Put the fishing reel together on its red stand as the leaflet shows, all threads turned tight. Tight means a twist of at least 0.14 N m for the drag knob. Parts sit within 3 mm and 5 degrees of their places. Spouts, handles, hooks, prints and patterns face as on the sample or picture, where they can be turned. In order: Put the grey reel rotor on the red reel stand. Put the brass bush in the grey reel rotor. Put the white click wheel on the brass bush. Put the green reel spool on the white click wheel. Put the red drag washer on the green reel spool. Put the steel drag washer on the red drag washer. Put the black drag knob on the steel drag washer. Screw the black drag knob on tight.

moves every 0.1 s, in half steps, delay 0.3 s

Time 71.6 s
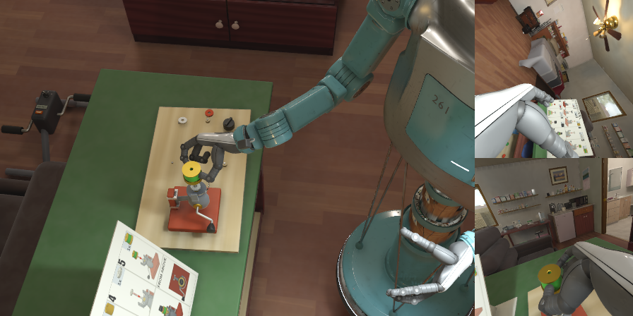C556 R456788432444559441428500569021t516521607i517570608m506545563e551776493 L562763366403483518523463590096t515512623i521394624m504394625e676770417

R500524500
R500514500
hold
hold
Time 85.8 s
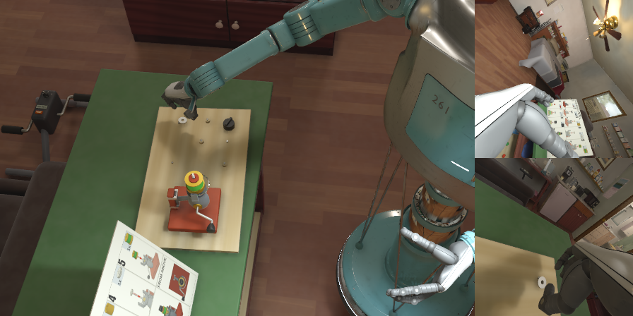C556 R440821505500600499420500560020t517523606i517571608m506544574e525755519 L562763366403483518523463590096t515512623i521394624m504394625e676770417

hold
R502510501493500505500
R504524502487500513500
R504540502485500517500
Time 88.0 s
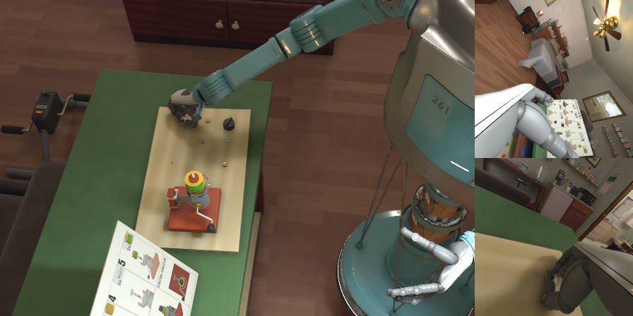C556 R439833505487598488421497561010t517528607i518562608m506544574e529759518 L562763366403483518523463590096t515512623i521394624m504394625e676771417

Rt500504498i501495498m500500497
Rm500500497
Rm500500497
Rm500500497
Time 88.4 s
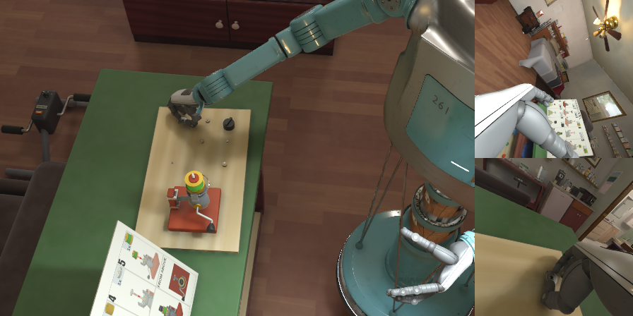C556 R439833505487598488421497561009t517529607i518562608m506544571e529759518 L563763366403483518523463590096t515512623i521394624m504394625e676771417

R500498500
R500484500m500500497
R501464498502496501500
R503438486503490499500
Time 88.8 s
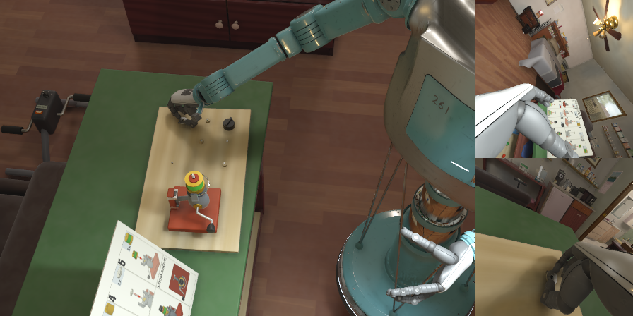C556 R439833505487598488421497561009t518529607i518563608m506544568e529759519 L563763366403483518523463590096t515512623i521394624m504394625e676771417

R508420466504484497500
R512420444505480498500
R517430426507478499500
R518440413505476498500e485486499
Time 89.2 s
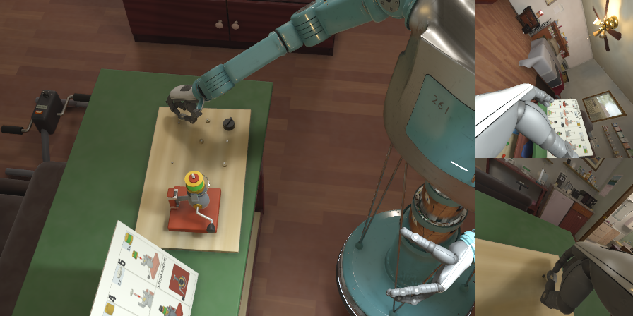C556 R440824503488599489418496557009t518529607i518563608m506544565e530755525 L562763366403483518523463590096t515512623i521394624m504394625e676771417

R519444407505474498500
R520450405506474496500
R520452405506476496500
R520450405504476496500
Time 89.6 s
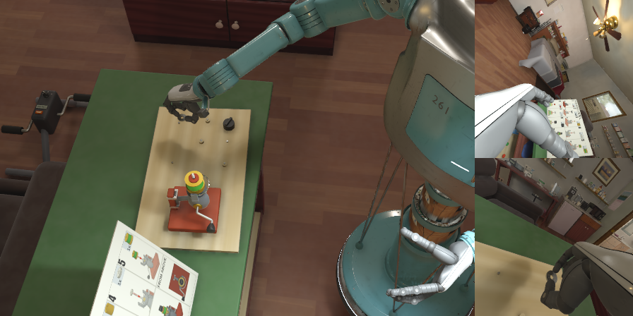C556 R443809487490599492410495542009t518529607i518563608m506544565e527753526 L562763366403483518523463590096t515512623i521394624m504394625e676770417

R522450406504474496500
R520450405504474497500
R520452405504476497500
R520450405504476496500
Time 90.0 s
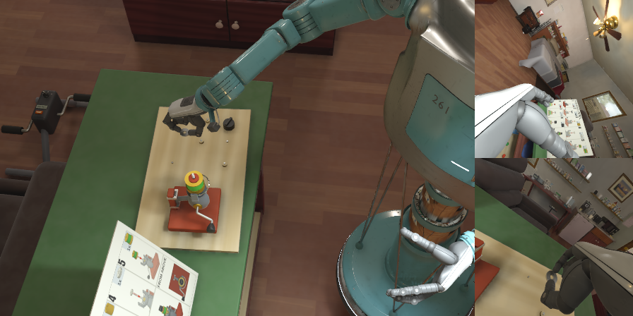C556 R448799467494600495403496525009t518529607i518563608m506544565e523753518 L562763366403483518523463590096t515512623i521394624m504394625e676770417

R522454406504474496500
R520462414504476497500e473492446
R517474426504478497500
R510494449502482496500
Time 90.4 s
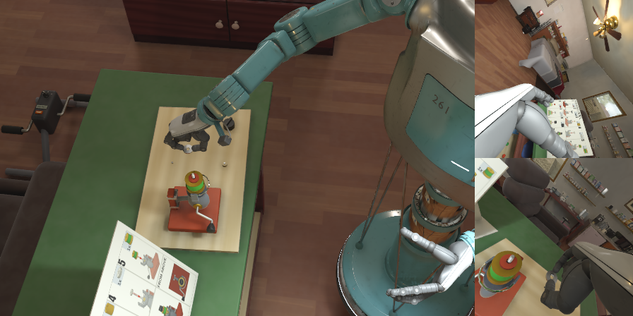C556 R452788447497600497400497507009t518529607i518563608m506544565e517753506 L562763366403483518523463590096t515512623i521394624m504394625e676770417

R506508470502486496500
R504510487501492498500
hold
hold
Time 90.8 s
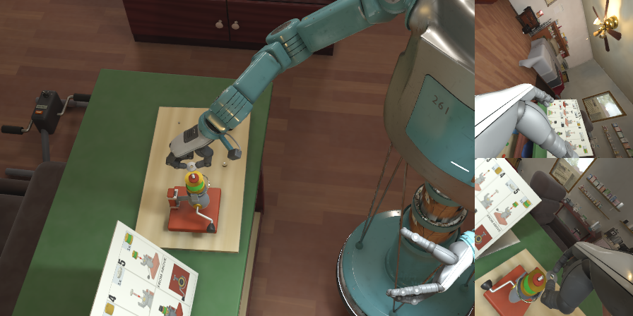C556 R456784433500600500400500491009t518529607i518563608m506544565e514752499 L562763366403483518523463590096t515512623i521394624m504394625e676771417

hold
R497506501
R497514501
R498518499
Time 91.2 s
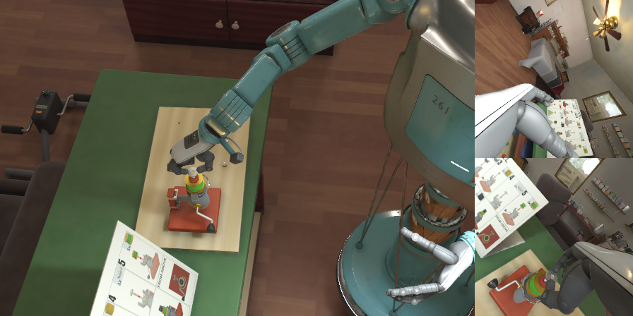C556 R456785432500600500401500489009t518529607i518563608m506544565e514752499 L562763366403483518523463590096t515512623i521394624m504394625e676771417

R500518500
R500520500
R500522500
R500514500
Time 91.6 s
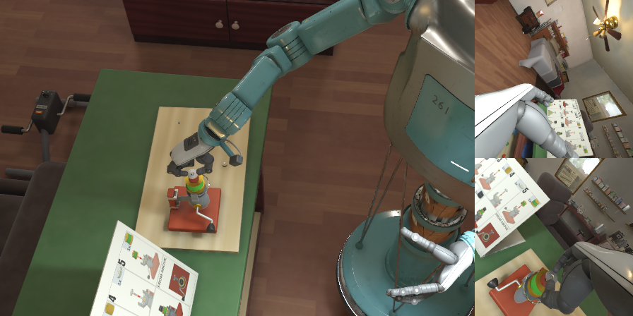C556 R456788432500600500401500489009t518529607i518563608m506544565e515753499 L562763366403483518523463590096t515512623i521394624m504394625e676771417

hold
hold
R500502500t500503499i501495498m500501499
Rt500500503i500498503m500499503
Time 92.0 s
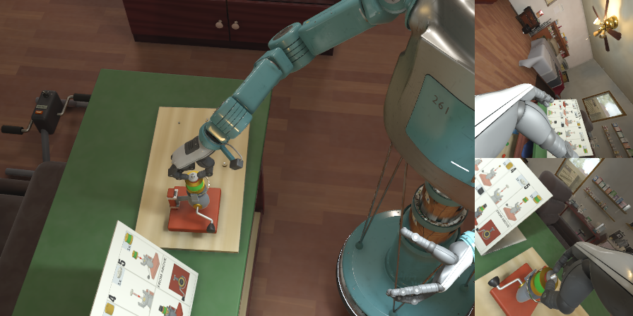C556 R456791432500600500401500489009t518529607i518563608m506544565e516754499 L562763366403483518523463590096t515512623i521394624m504394625e676771417

Rt502491512i498514515m499500523
Rt499474517i502532517m498523551
Rt495465515i504537512m499548554
Rt493467507i503533503m500561537
Rt499479500i505516498m501541515
Rm501524503
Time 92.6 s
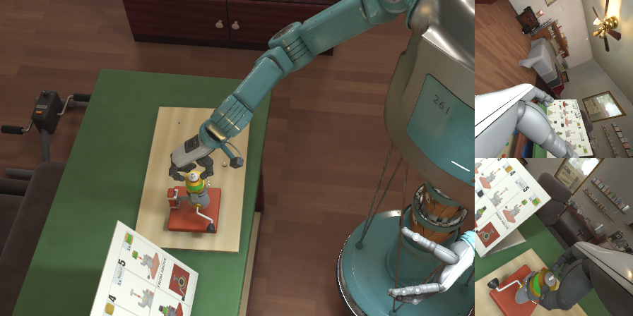C556 R456790432500600500401500489050t517510624i519590626m505558610e516754499 L563763366403483518523463590096t515512623i521394624m504394625e676771417

Rt502496499m501511500
Rt500501500i501499500m501503500
R500492504500498500500t500509501i501493501m501491500
R498480513t500515501i500488501m500489500
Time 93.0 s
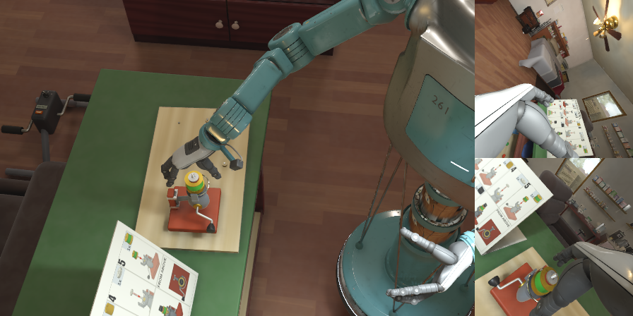C556 R456792432500600500401500489096t515489623i523605625m506602626e516754499 L562763366403483518523463590096t515512623i521394624m504394625e676771417

R497478537500494500500t500514501m500489500
R497486570500488500500t500511500m500489500
R497496597500482500500t500511500i500494499m500488500
R496500607500480500500t500512500i500491500m500488500
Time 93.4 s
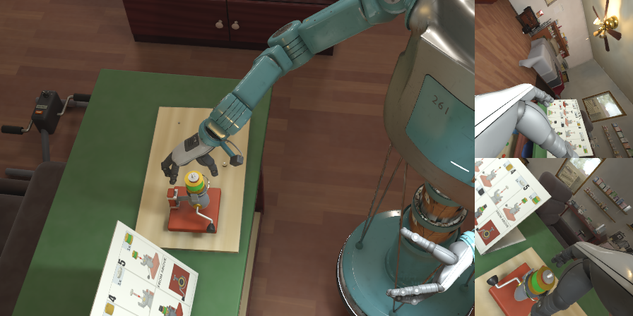C556 R455788436500600500401500487076t515502625i523592627m506594626e515753502 L562763366403483518523463590096t515512623i521394624m504394625e676771417

R501506606500480500500t500510500i501490500m500494500
R507516604500480500500t500503500i501490500m500494500
R516528599500480500500t500502500i500496500e530428597
R523540594501480498500t500502500i500495500e530426584
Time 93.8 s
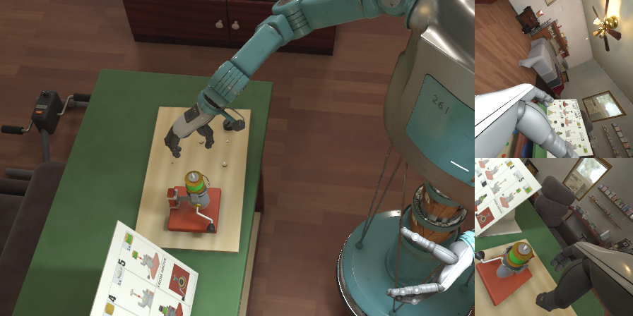C556 R455788457500600500404500473053t515514625i523584626m506580626e519745525 L562763366403483518523463590096t515512623i521394624m504394625e676771417

R531552587501480498500i500499499m500498499e532436567
R537562579500480500500t500506499i500496499m500496499e534454553
R541566574500480500500t500501500i500498500m500499500e534470539
R542570572501480498500i500499500m500501500
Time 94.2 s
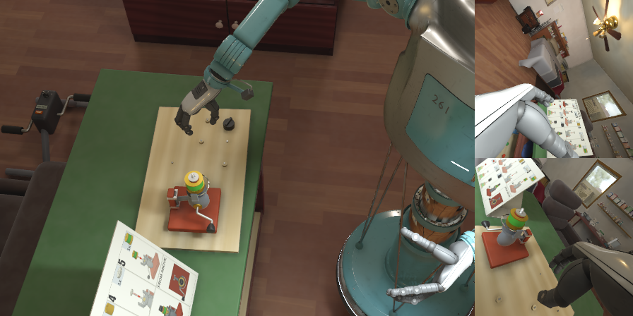C556 R460796477500600500409500459045t515517625i524578626m506577626e526731543 L562763366403483518523463590096t515512623i521394624m504394625e676771416

R538564568501482498500t500498500
R535556560500484500500m500501500
R526542546500488500500
R520530532500492500500
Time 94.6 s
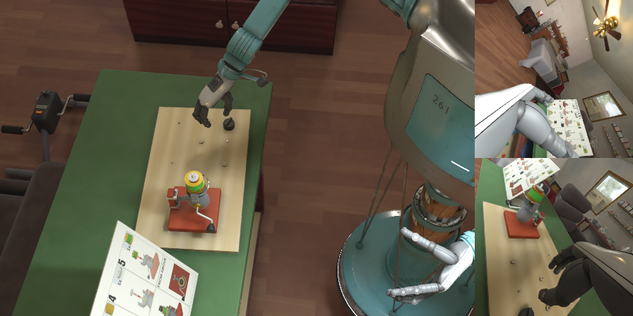C556 R468810492500600500416500446043t515518625i524576625m506576625e532725550 L562763366403483518523463590096t515512623i521394624m504394625e676771417

R511518519
hold
hold
hold
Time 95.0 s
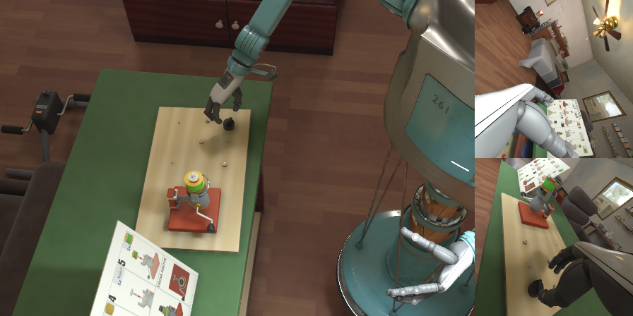C556 R472817499499600500419499441044t515518624i524576625m506576625e533723551 L562763366403483518523463590096t515512623i521394624m504394625e676771417

R500514500
R500528500
R500540500
R500544500
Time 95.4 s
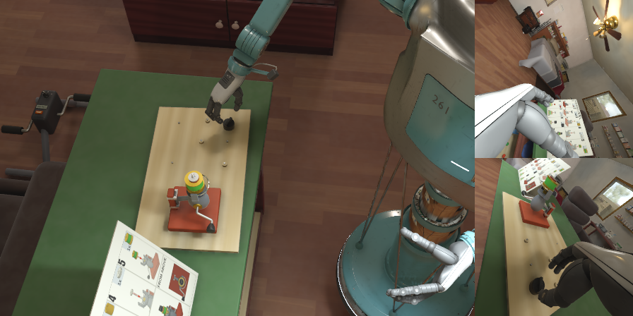C556 R472818500500600500419500441044t515518624i524576625m506576625e533724551 L562763366403483518523463590096t515512623i521394624m504394625e676770417

R500538500
R500528500
R500516500
hold
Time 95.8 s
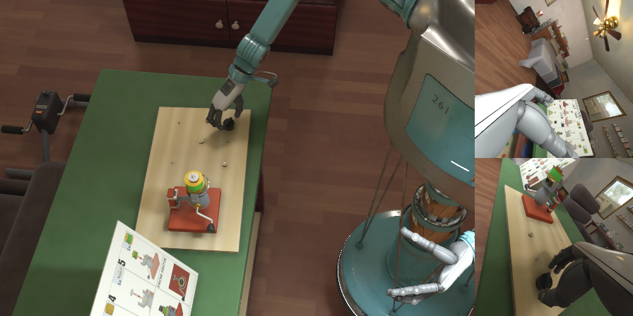C556 R472826500500600500419500441044t515518624i524576625m506576625e533731548 L562763366403483518523463590096t515512623i521394624m504394625e676771417

R500500500
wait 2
Rt500505500i500495500m500495500
hold
Rt500505500m500495500
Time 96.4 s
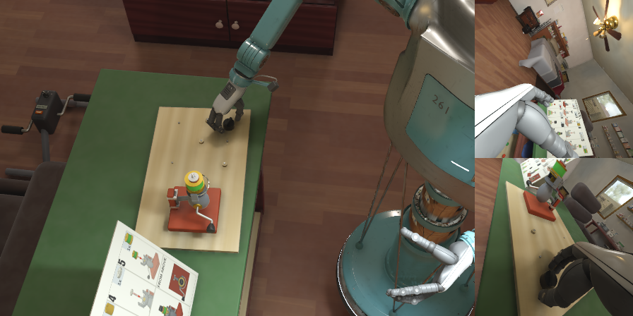C556 R472828500500600500419500441044t515518624i524576625m506576625e533732548 L562763366403483518523463590096t515512623i521394624m504394625e676771417

Rt500504500i500495500m500495500
Rt500504500m500495500
Rt500504500i500496500m500495500
Rt500501500i500495500m500495500
Rt500499500m500501500
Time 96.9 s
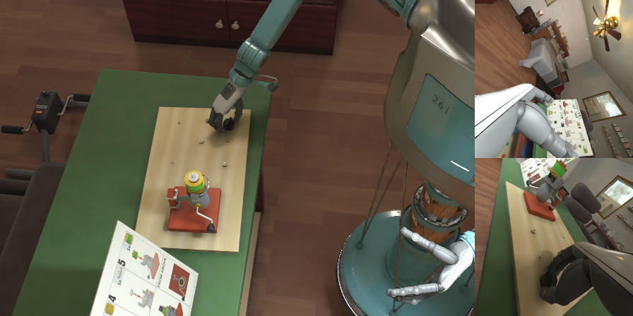C556 R472828500500600500419500441032t515523624i524570625m506570625e533732548 L562763366403483518523463590096t515512623i521394624m504394625e676771417

Rt500502500i499500500m500499500
Rt500508499i499500500m500498499
Rt501511498i499499499m500496498
Rt500508498i500498499
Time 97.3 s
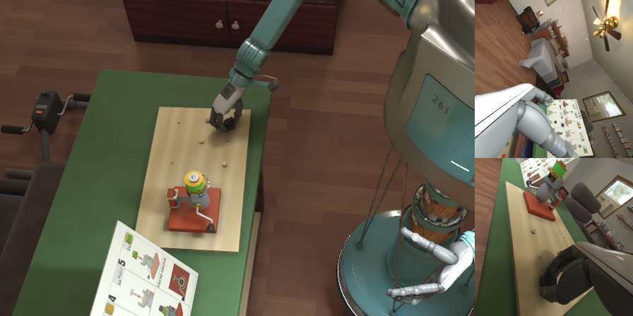C556 R472828500500600500419500441029t515523625i524566626m506567626e533732548 L562763366403483518523463590096t515512623i521394624m504394625e676771417

Ri500497499
Rm500495499
hold
Rm500496499
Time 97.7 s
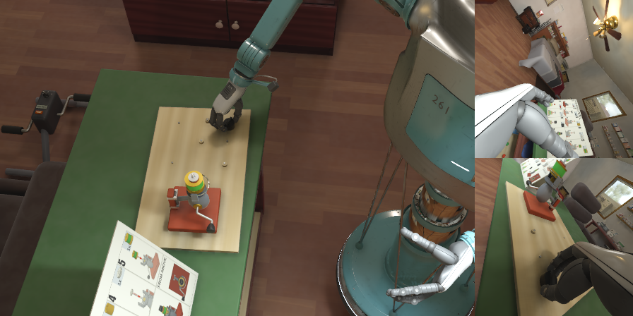C556 R472828500500600500419500441027t516526624i524567625m507567625e533732548 L562763366403483518523463590096t515512623i521394624m504394625e676771417

hold
R500496500
R500484500500498500500
R499466497
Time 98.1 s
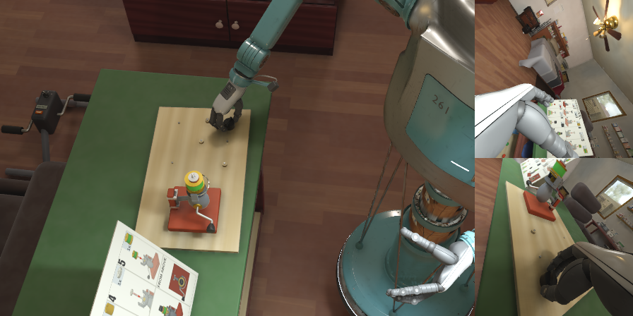C556 R472828500500600500419500441027t515526624i524567625m507567625e533732548 L562763366403483518523463590096t515512623i521394624m504394625e676771417

R497442487500496500500
R494424472500492500500
R490422448501490498500
R485428430501490498500t500507499
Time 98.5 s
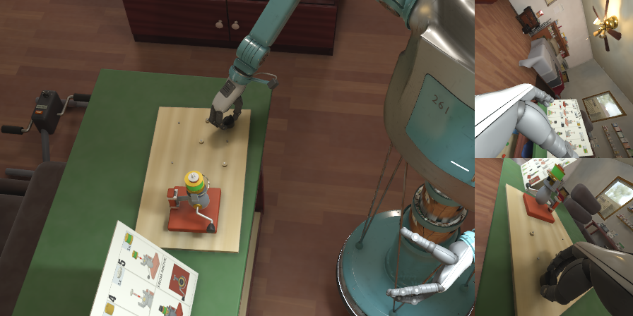C556 R472823499500600500420500440027t515526624i524567625m507567625e532726549 L562763366403483518523463590096t515512623i521394624m504394625e676771417

R481438421500490500500
R480446419500490500500e469500476
R479450416500488500500e483536476
R479450412498488499500
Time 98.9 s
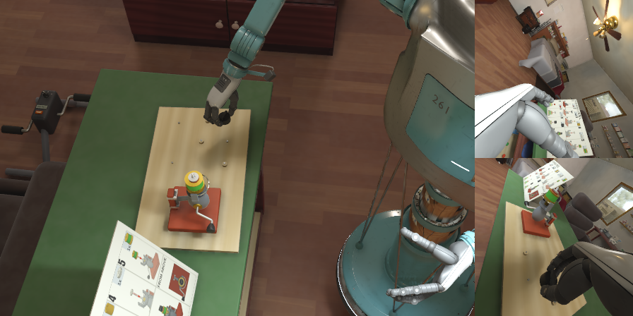C556 R470808488500600500424500435027t515526624i524567625m507567625e525717547 L562763366403483518523463590096t515512623i521394624m504394625e676771417

R478450409498488499500
R478448409499488502500
R478446409499488502500
R477446411499488502500
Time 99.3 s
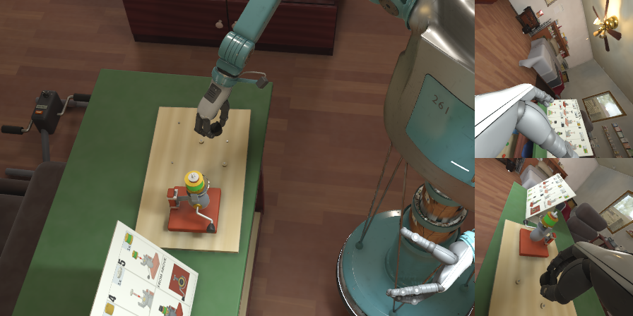C556 R465797470500600500430500429026t515526624i524567625m507567625e522727541 L562763366403483518523463590096t515512623i521394624m504394625e676771417

R477448411498488499500
R477450411498488499500
R479460416499490502500
R482472429499490502500
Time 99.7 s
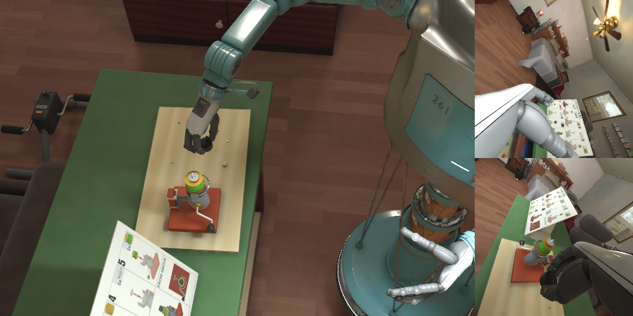C556 R461786451500600500437500423026t515526624i524567625m507567625e515737527 L562763366403483518523463590096t515512623i521394624m504394625e676771417

R489490450499492502500
R492506471500494500500
R496510489
hold
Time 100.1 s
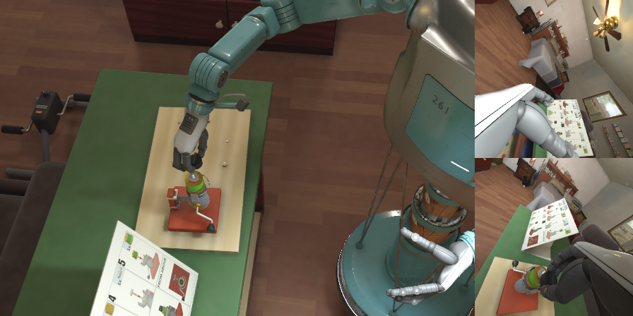C556 R457779434500600500443500418026t515526624i524567625m507567625e510741513 L562763366403483518523463590096t515512623i521394624m504394625e676771417

R500500500499500502500
R500500500
hold
hold
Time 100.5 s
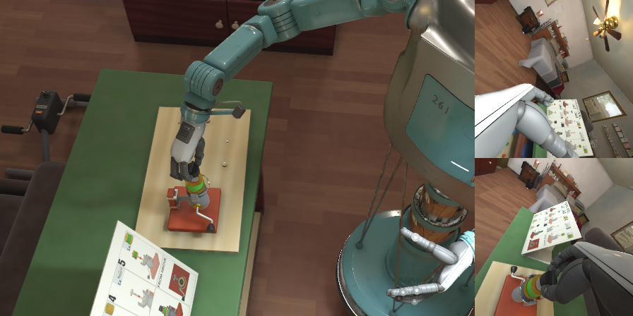C556 R456780432500600500444500417026t515526624i524567625m507567625e509741511 L562763366403483518523463590096t515512623i521394624m504394625e676771417

R498506499
R498514499
R498516499
R500514500
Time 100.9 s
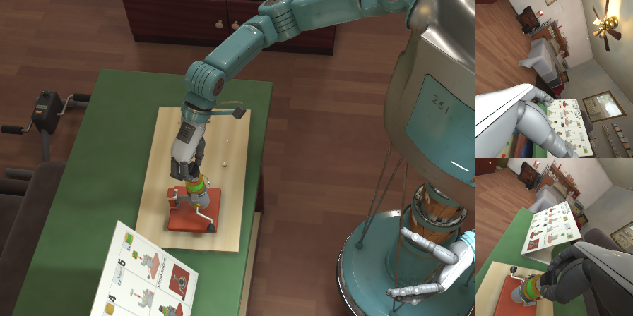C556 R456781432500600500444500417026t515526624i524567625m507567625e509741511 L562763366403483518523463590096t515512623i521394624m504394625e676771417

R500512500
R500512500500502500500
R500508500500512500500
R500504500500524500500
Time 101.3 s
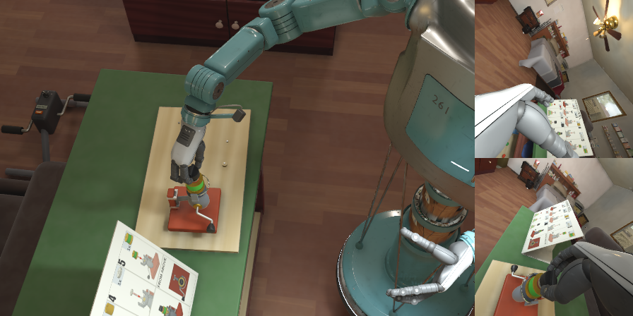C556 R456784432500600500444500417026t515526624i524567625m507567625e510742511 L562763366403483518523463590096t515512623i521394624m504394625e676771417

R500504500501542498500t500508498i500497499m499496499
R500504500501558498500t500510498m499495499
R502504501500566500500
R502504501500568500500i499497500
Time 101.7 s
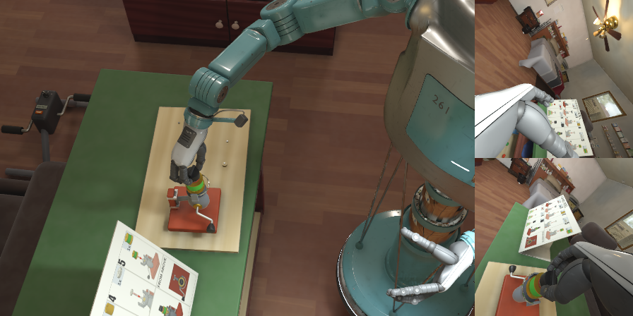C556 R456784432500600500431500428026t515525624i524566625m507567625e511744510 L563763366403483518523463590096t515512623i521394624m504394625e676771417

R500504500501562498500
R500504500501554498500
R500504500502534501500
hold
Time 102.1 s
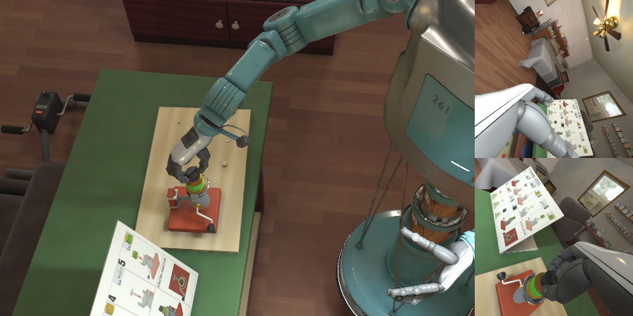C556 R456784431500600499406500466026t515526624i524567625m506567625e513749504 L563763366403483518523463590096t515512623i521394624m504394625e676771417

hold
hold
Rt500505499i500498499m500497499
Rt500501500i500499500m500499500
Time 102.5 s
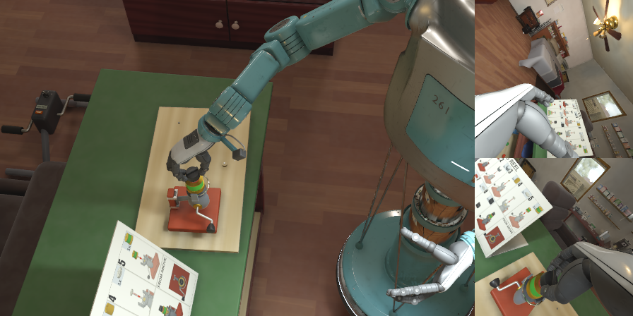C556 R456784431499600500402499480026t515526624i524566625m506567625e513751501 L563763366403483518523463590096t515512623i521394624m504394625e676771417

R501502503t500499500i500501500m500501500
Rt500498500i500502500m500502500
Rt500498500i500503500m500503500
R500502500t500497500i500503500m500503500
Rt500494500i500508500m500507500
hold
Ri500505500
Ri500501500
